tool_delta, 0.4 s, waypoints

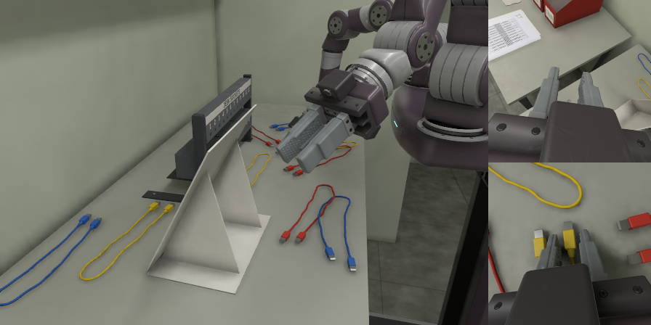R 142 544 1315, -65 71 -27, -39 0 92, 27. L 66 199 460, -70 53 -48, -56 1 83, 29. Base. Camera 563, 0 41 91, 100 1 0

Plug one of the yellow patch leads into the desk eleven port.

R500500501500499501473 L500502500500500500500 B500500500
